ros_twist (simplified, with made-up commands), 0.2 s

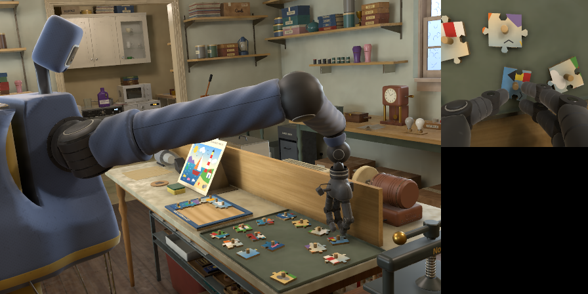R 818 -477 56, 1 1 -100, 41 91 2, 17, tips 0 -20 176, 15 19 178, -15 18 178. Base. Camera -372 -1386 656, 60 78 -20, 78 -62 -8

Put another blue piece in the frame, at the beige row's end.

twist: {linear: {x: -0.002, y: -0.003, z: -0.028}, angular: {x: 0.00, y: 0.00, z: 0.00}}
gripper: {position: 0.017}
thumb: {thumb_x: 0.000, thumb_y: 0.000, thumb_z: 0.000}
index: {index_x: 0.000, index_y: 0.000, index_z: 0.000}
middle: {middle_x: 0.000, middle_y: 0.000, middle_z: 0.000}
cmd_vel: {linear: {x: 0.000, y: 0.000}, angular: {z: 0.00}}
